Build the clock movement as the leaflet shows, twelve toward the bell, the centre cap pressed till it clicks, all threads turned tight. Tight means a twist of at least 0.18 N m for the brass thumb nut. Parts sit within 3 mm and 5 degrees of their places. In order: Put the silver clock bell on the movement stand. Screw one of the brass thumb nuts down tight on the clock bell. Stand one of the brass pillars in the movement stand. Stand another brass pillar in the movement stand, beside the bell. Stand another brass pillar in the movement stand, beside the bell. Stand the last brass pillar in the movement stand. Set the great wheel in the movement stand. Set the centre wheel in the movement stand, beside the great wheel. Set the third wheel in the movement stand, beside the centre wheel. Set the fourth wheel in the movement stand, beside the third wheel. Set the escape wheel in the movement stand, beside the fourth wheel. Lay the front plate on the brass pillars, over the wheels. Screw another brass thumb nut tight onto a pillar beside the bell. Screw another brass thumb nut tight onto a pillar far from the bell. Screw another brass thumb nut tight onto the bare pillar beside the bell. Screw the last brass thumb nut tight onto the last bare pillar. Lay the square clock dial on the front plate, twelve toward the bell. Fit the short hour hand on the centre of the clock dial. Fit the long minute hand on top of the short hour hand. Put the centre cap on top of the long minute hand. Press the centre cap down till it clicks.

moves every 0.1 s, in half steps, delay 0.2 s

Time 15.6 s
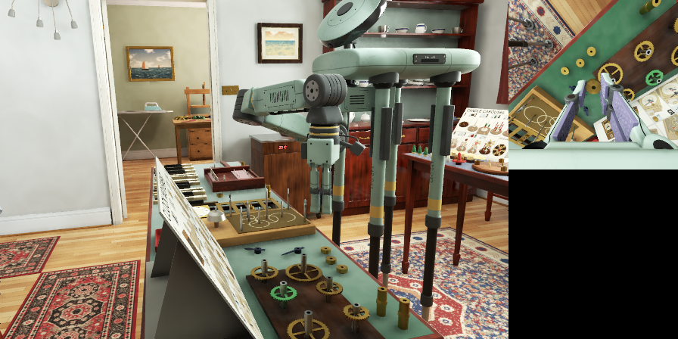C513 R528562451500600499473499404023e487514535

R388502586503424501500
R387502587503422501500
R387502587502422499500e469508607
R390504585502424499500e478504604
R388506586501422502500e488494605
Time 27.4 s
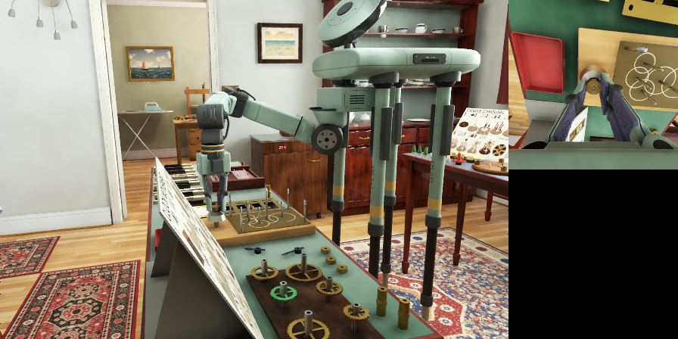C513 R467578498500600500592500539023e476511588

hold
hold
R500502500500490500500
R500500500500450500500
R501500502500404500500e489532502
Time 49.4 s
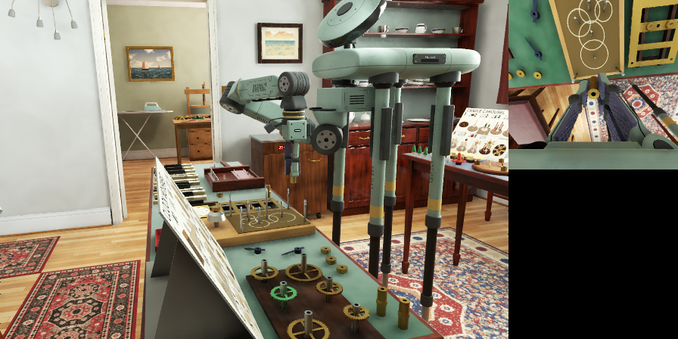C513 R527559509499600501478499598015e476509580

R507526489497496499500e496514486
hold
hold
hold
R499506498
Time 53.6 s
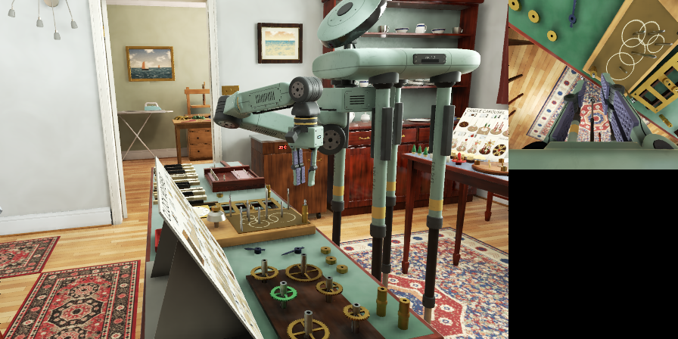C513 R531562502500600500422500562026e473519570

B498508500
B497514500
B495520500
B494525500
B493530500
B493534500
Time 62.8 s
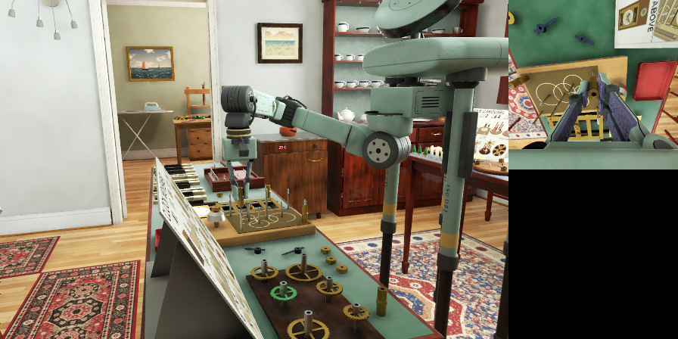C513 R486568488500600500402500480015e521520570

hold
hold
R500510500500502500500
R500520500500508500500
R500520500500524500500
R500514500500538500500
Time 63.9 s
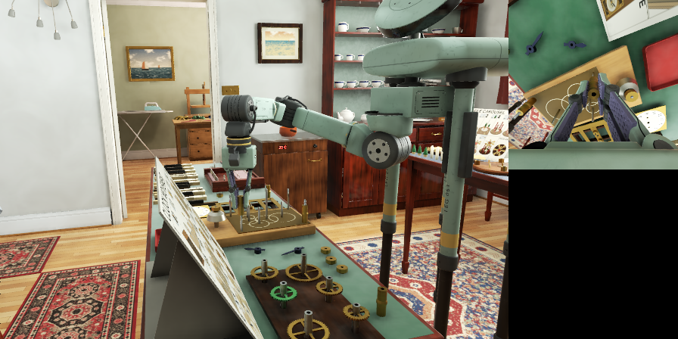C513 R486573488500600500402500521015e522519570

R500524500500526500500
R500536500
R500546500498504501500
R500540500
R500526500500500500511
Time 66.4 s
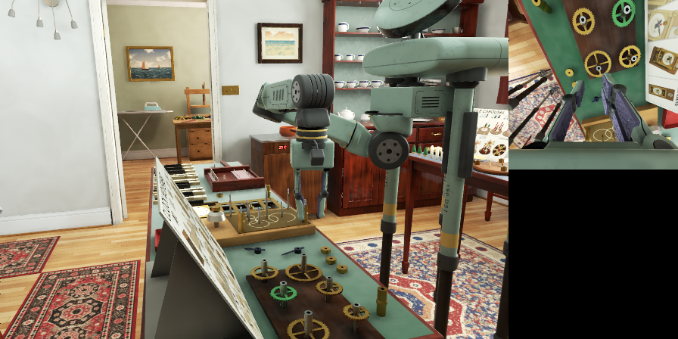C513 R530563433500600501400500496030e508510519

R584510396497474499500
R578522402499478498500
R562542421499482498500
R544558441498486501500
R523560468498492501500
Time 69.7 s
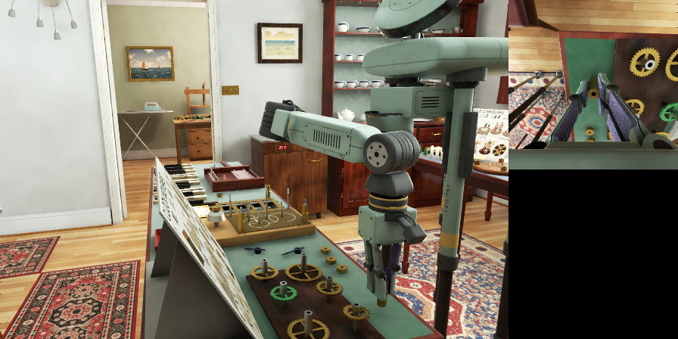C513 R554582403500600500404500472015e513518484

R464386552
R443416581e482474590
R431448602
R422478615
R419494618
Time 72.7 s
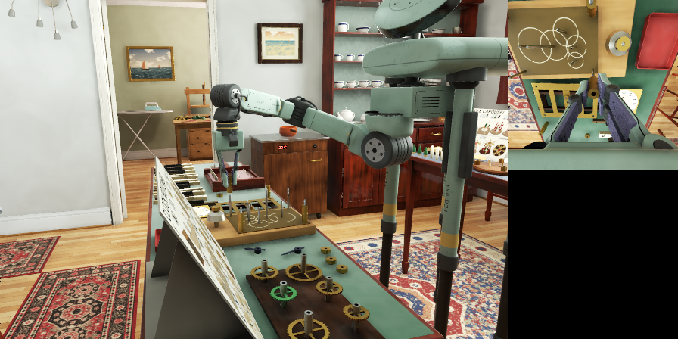C513 R476566517500600500404500472015e534522584

R500510500
hold
hold
hold
R500510500500502500500
R500518500500508500500
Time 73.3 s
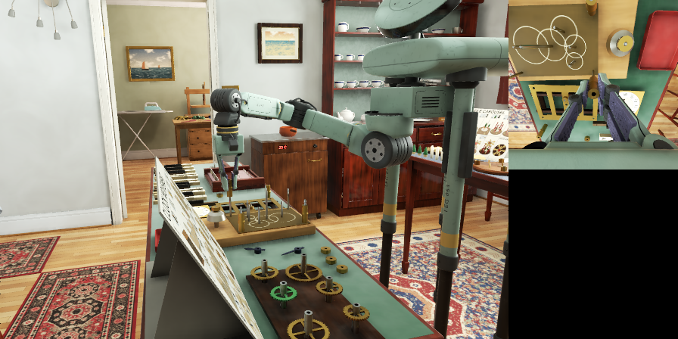C513 R476568518500600500404500472015e534523585

R500520500500524500500
R500514500500538500500
R500508500500544500500
R500508500500546500500
R500510500500548500500
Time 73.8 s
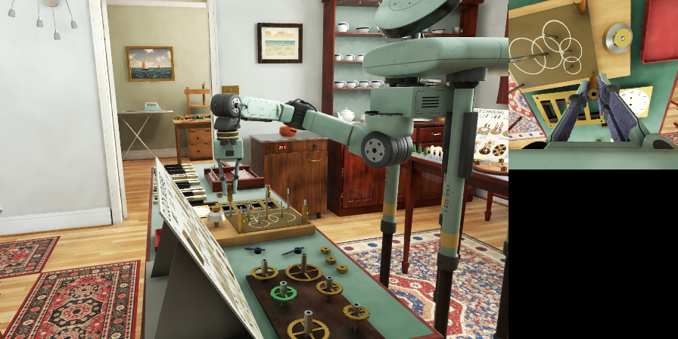C513 R476572518500600500400500495015e534523585

R500512500500546500500
R500516500500536500500
R500524500500524500500
R500536500500512500500
R500546500
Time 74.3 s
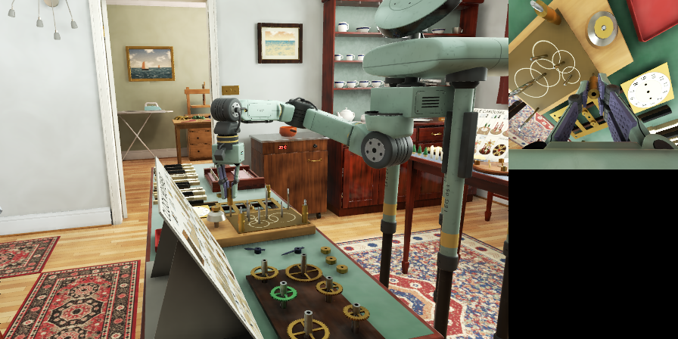C513 R476576517501600500404501530015e535523585

R500540500
R500528500498500501511
R500512500
hold
hold
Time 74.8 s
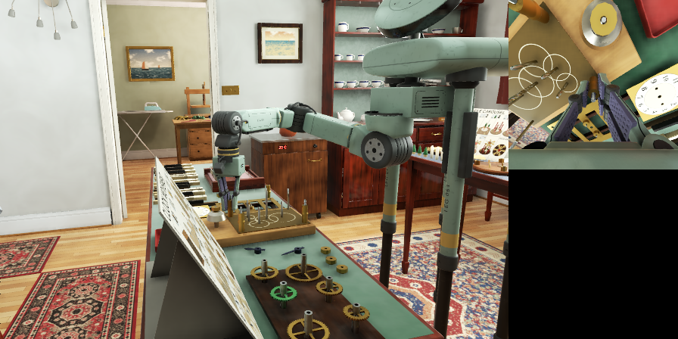C513 R476585518500600500405500532019e535526586

R499496498
R500478500
R501452502
R503418510
R510400524502498499500
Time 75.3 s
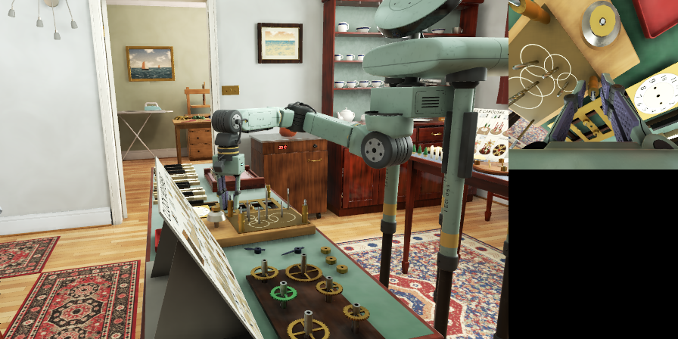C513 R476580518500600499405500531026e535524586

R525414562502494499500
R541448599500490500504
R551476623500488500500
R554490629500486500500
R554498629502486499500e610496548
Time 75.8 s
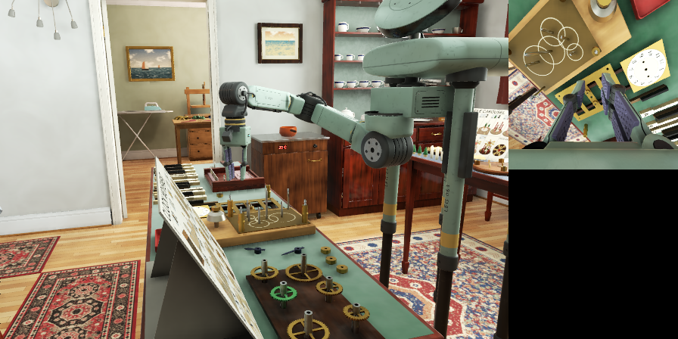C513 R483563536499600500403500526030e550518594

R553502627501488497500e613494540
R553502627501488497500e606504532
R552504625500486500500e603496520
R551512623500486500500e599496513
R547522614502488499500
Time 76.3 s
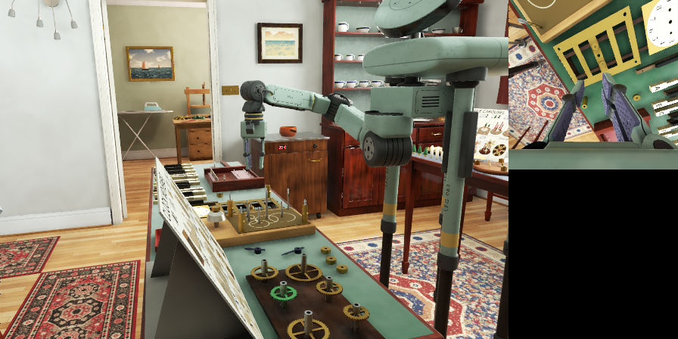C513 R497563569500600499401500514030e579519604

R538542594502492499500
R529558571502494499500
R516560539502496499500
R507550515
R499530503
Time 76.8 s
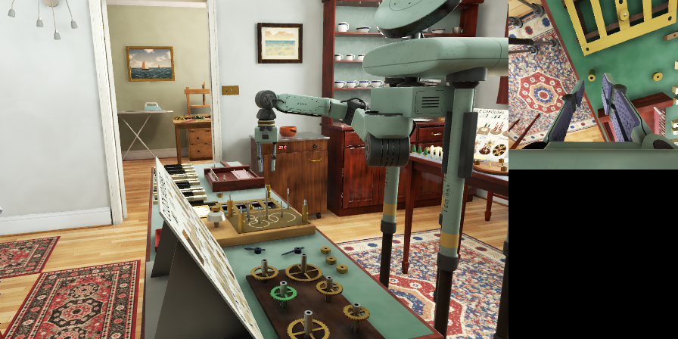C513 R506574590500600500400500506030e594526607

hold
hold
hold
R502520499
R504542500
R504556500
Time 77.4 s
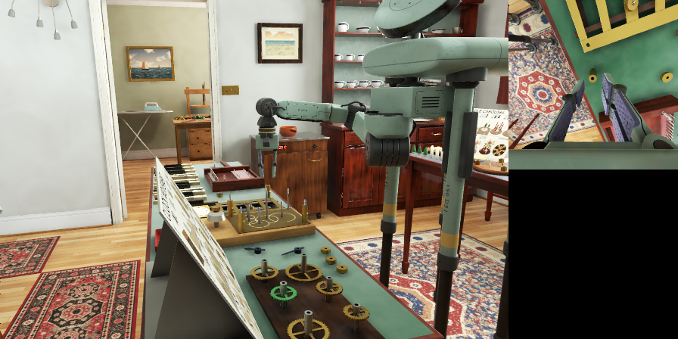C513 R506578591500600500400500506030e594529608

R500556500
R500550500
R500538500500500500470
R500520500
hold
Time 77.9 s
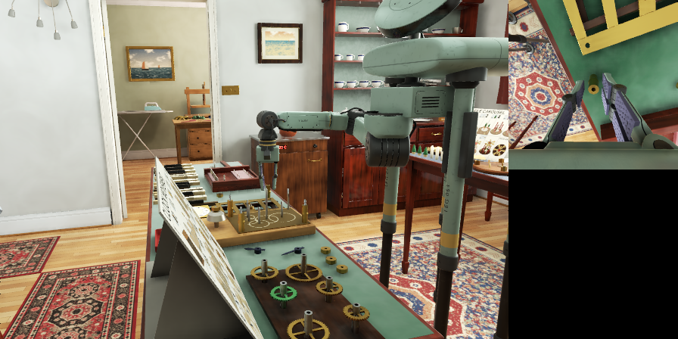C513 R507591591500600500400500506030e595535608

hold
hold
hold
hold
hold
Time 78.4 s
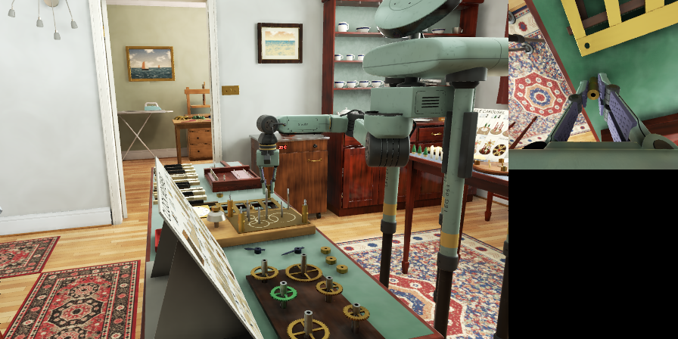C513 R507593591500600500400500506016e595535608

R500496500
R500476500
R500452500
R502418499
R503392493
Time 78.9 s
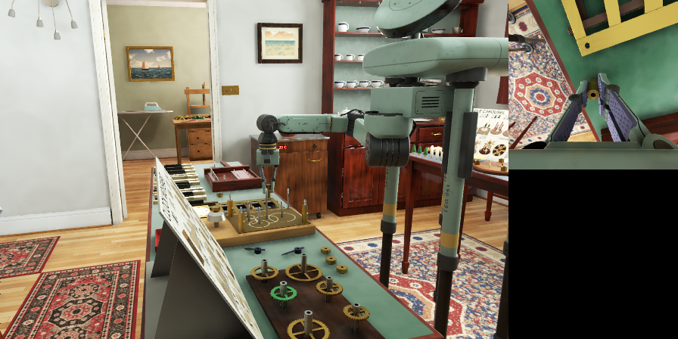C513 R507590591500600500400500506015e595533608

R507378473
R512388446
R520414416
R526442391
R531472377
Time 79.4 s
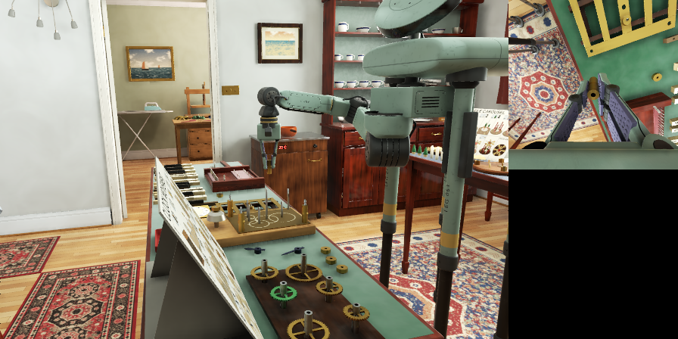C513 R509562583500600501400500506015e594519605

R531490369
R532502371
R531506374e464466487
R529514382e458468485
R524524399e449492493
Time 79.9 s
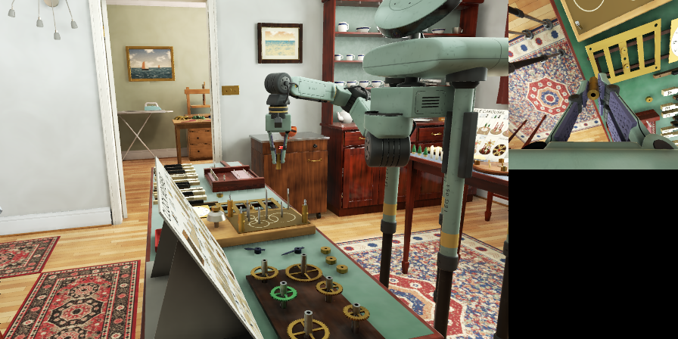C513 R517557551500600501400500506015e588510602

R516534434e451524504
R508538463e466530509
R503526486e485520507
hold
hold
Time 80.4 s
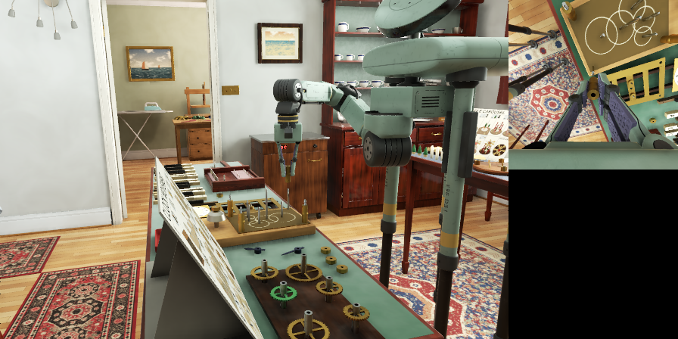C513 R521564532500600500400500506015e578511602

hold
R499506498
R499514498
R499516498
R500514500
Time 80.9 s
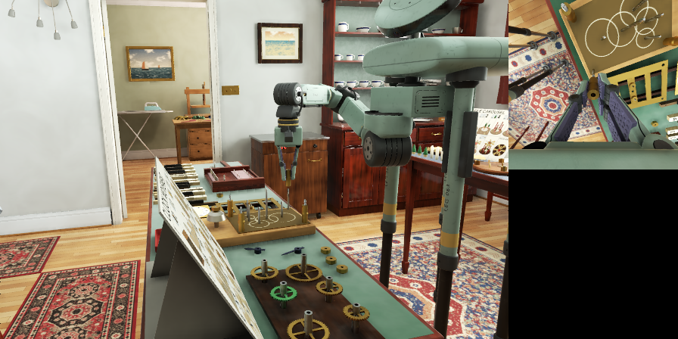C513 R521566532500600500400500506015e578512602

R500508500
hold
R500500500
hold
R500502500
R500510500500502500500
R500518500500508500500
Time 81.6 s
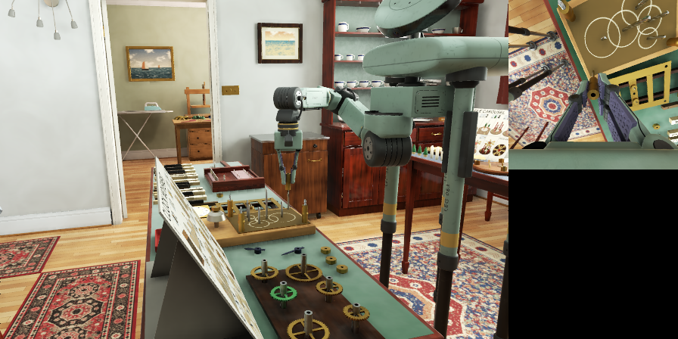C513 R521568532500600500400500506015e577513602

R500518500500524500500
R500512500500538500500
R500510500500546500500e499508503
R500510500498546501500e496518505
R499514498500546500500e499504503
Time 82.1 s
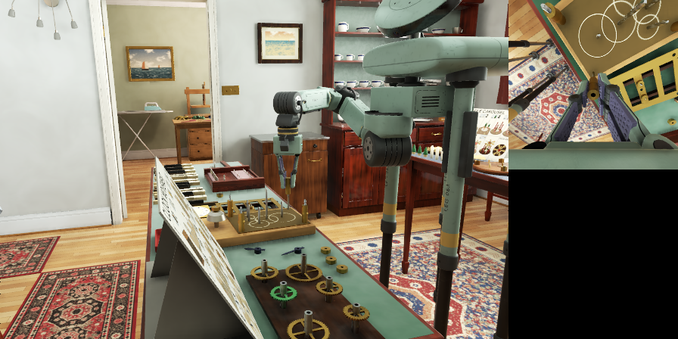C513 R521572532500600500405500530015e578512602

R499518498500544500500
R499526498500536500500
R500524500500526500500
R500536500
R500544500
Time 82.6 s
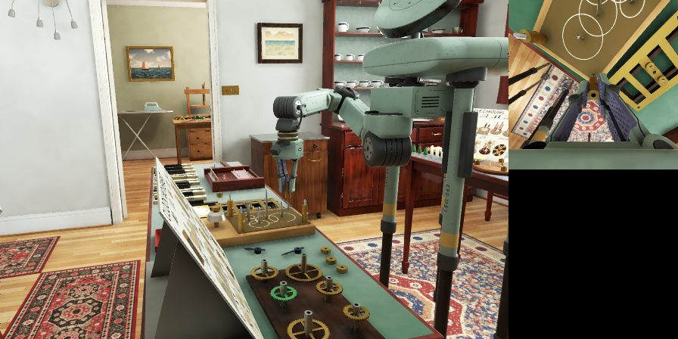C513 R521576532500600500421500561015e578512602

R500538500
R500526500501500502511
R500514500
hold
hold
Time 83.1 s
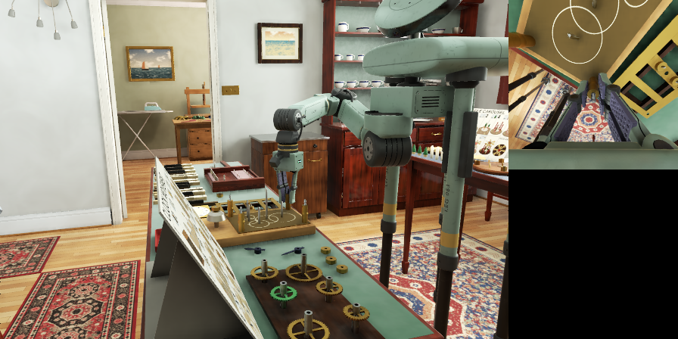C513 R521585532500600500422500562023e576514602

R500496500
R500476500
R501452497
R501420490e495498499
R501402474500496500500e475496494
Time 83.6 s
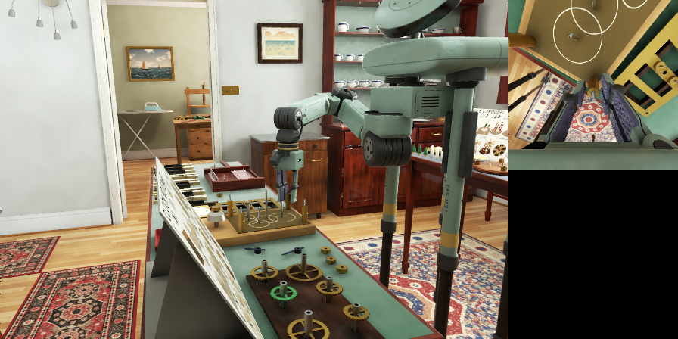C513 R521580532500600500421500562026e577513602

R499420433499486498500e437476477
R501450392499480498500e386482459
R500474367500476500500e357488441
R501490362500474500500e346504427
R503498361499474498500e354498408
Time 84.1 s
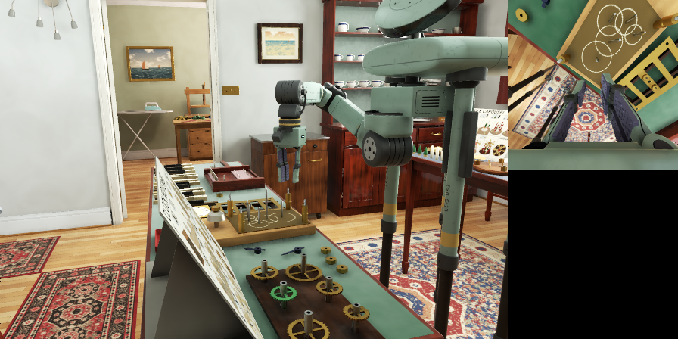C513 R521563512500600500414499552026e557509594

R502500359499474498500e357512394
R500502365498476501500e379506384
R501502362498476501500e400494376
R501500366498476501500e412506369
R503502361498474501500e418520360
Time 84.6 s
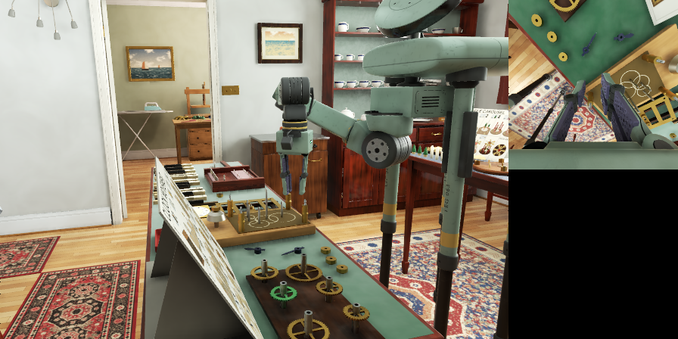C513 R521562476500600501405500531026e523509566

R501510366497474499500e439516367
R502520371498476501500e457508370
R499534393498480501500
R500550418498484501500
R497556453
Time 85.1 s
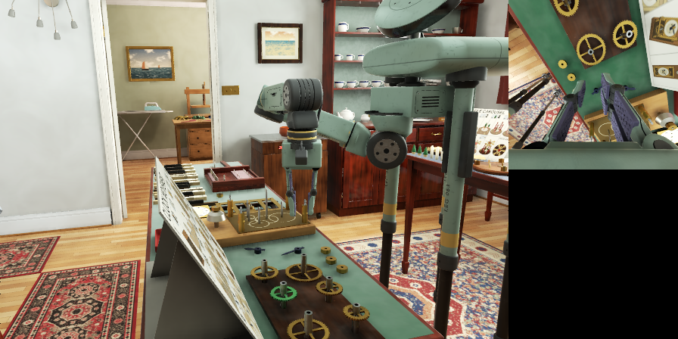C513 R522566443500600501401500510026e508513531

R498550480
R498530497
hold
R498500501498498501500
hold
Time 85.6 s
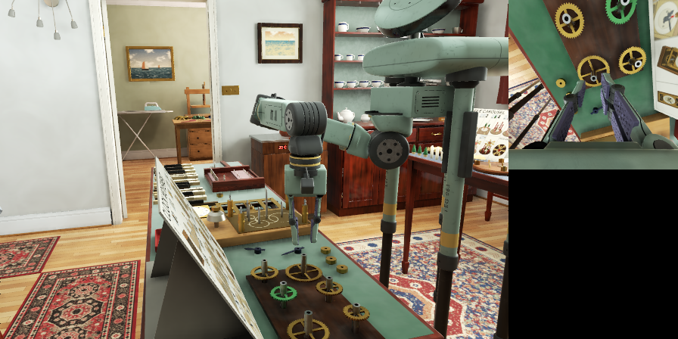C513 R522576437500600500400500507026e506517525

R500500500500500500500
hold
R500504500
R500518500
R500536500
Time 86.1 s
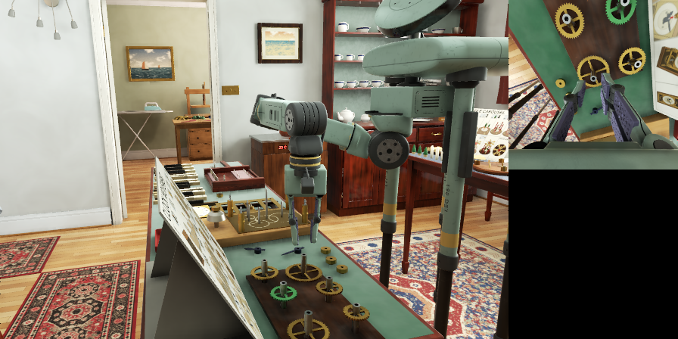C513 R522576437500600500400500506026e506517525

R502550499
R502556499
R500548500
R500534500500500500474
R498516501
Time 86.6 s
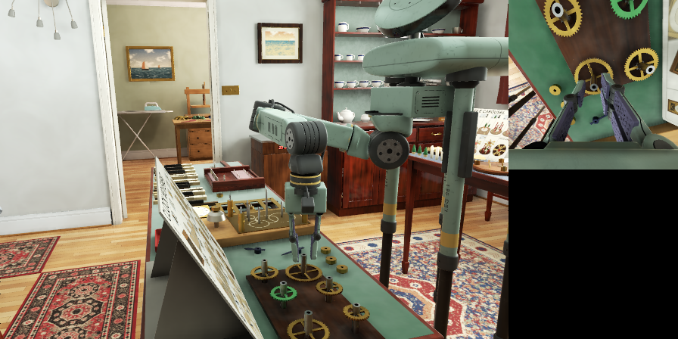C513 R522588436500600500400500506026e505522525

R500506500
hold
hold
hold
R500496500
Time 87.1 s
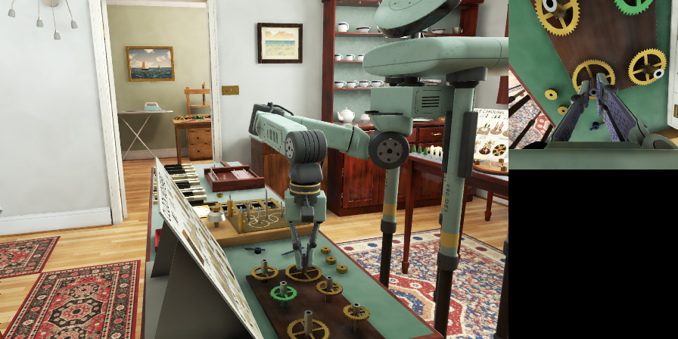C513 R522590436500600500400500506010e504523525

R500480500
R500458500
R498430501
R499406503
R500386507
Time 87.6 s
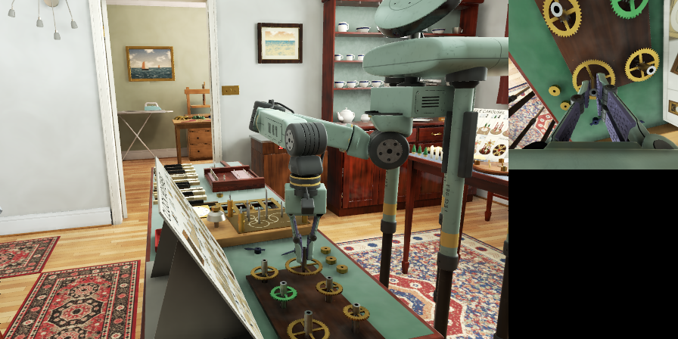C513 R522582436500600500400500506010e505519525

R499378514500498500500
R497382537500494500500
R494400564500492500500
R490442597502488499500
R487476622502484499500e518526611
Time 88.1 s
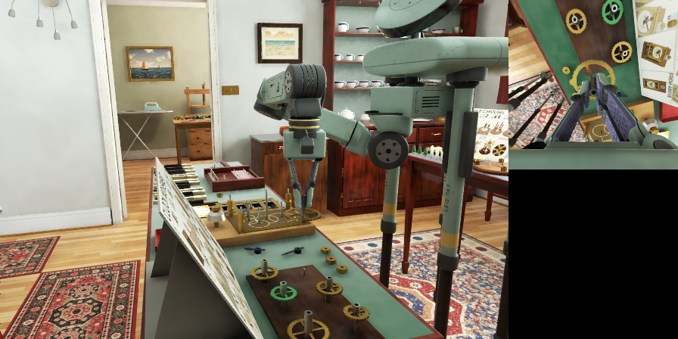C513 R522553444499600499400499503010e511507533

R488500631502482499500
R488504631502484499500e536540623
R489502633502484499500e562516626
R487500634502482499500e583500627
R486502637502482499500e600496624
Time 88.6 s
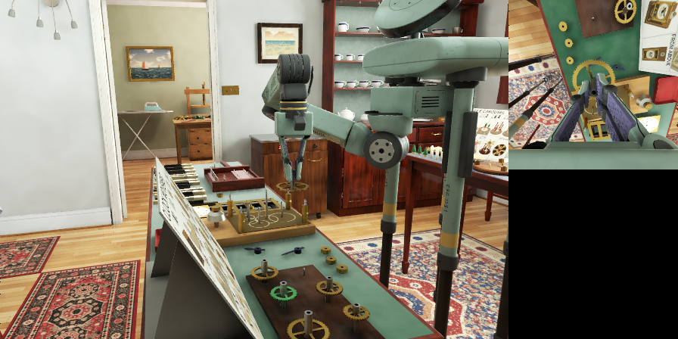C513 R518550476500600499401499488010e520514564

R488506631502484499500e608498610
R489520621502484499500e610498595
R491538606502486499500e596514578
R494562571502490499500e572512550
R496578540e545516532
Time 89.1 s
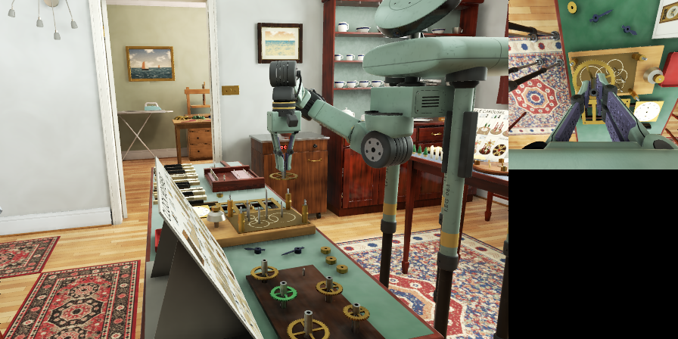C513 R516554509500600499403500474010e546515591

R498572515e520516518
R500554504e503522510
R500528500
hold
R500500500
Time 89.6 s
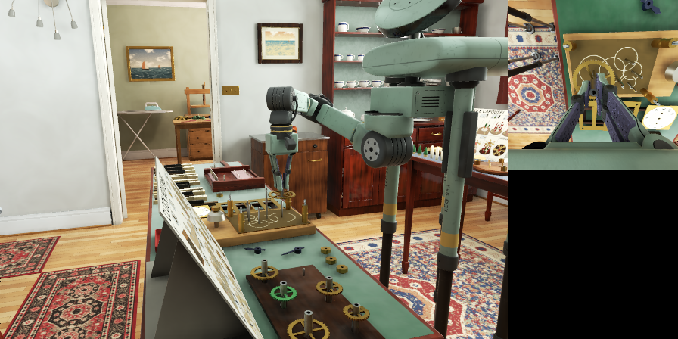C513 R515569514500600500404500472010e552520596

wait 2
R500506500
R500512500
R500516500
R500514500
R500508500
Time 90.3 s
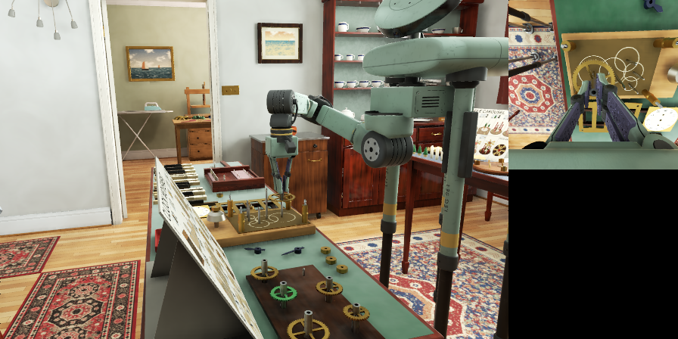C513 R515571514501600500404501472010e551521596

hold
hold
hold
R500516500
R500534500
R500544500
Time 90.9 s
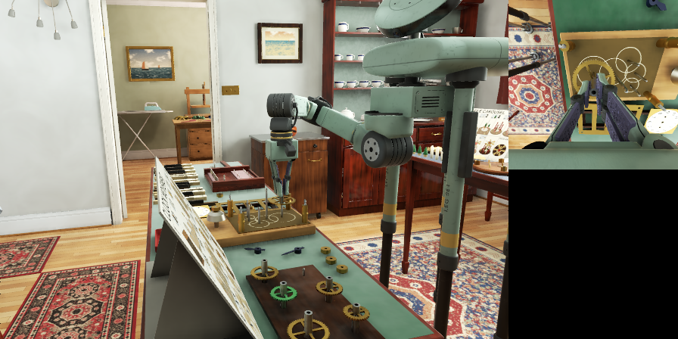C513 R515573514500600500404500472010e551522596

R500544500
R500536500
R500524500501500502512
R501512502
hold
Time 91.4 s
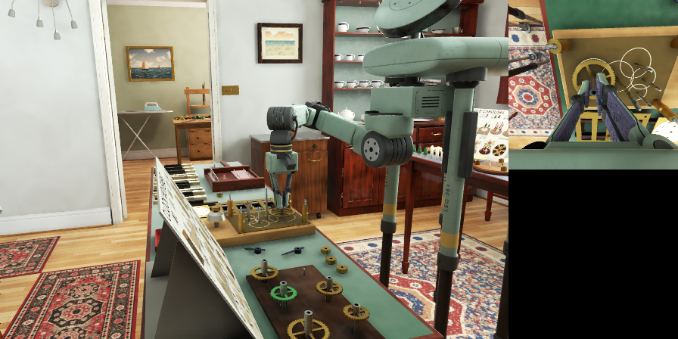C513 R515583514501600500404501472010e550526597

R500500500
R500496500
R500476500
R501450497
R500418484
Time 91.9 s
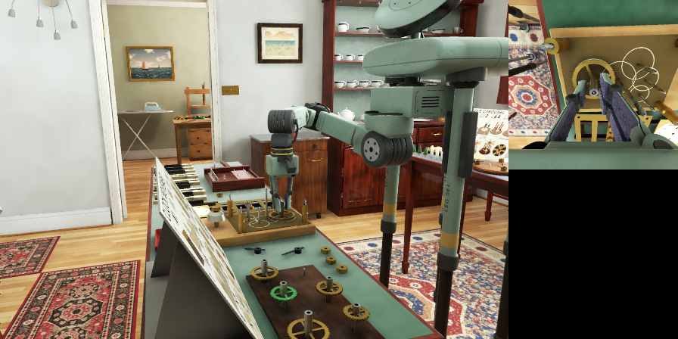C513 R515583514500600500404500472022e551525597

R500402461500502500500
R501420420499508498500
R502454382499512498506
R502482363500514500500e395462395
R503494358500514500500e389486382
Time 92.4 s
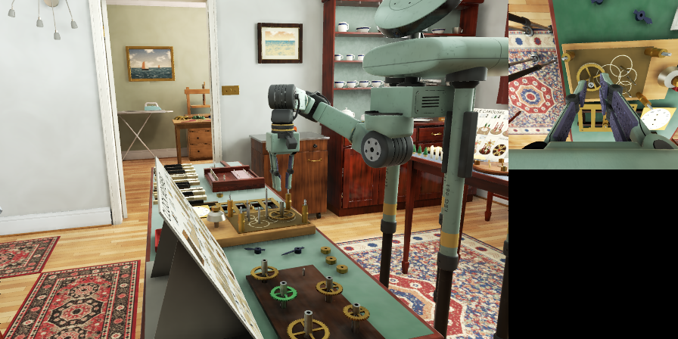C513 R515564502500600500403500475022e540511585

R504500355498514501500e391508372
R503502354498514501500e410500365
R503500358498514501500e422510362
R502500356498514501500e435512357
R502502356498514501500
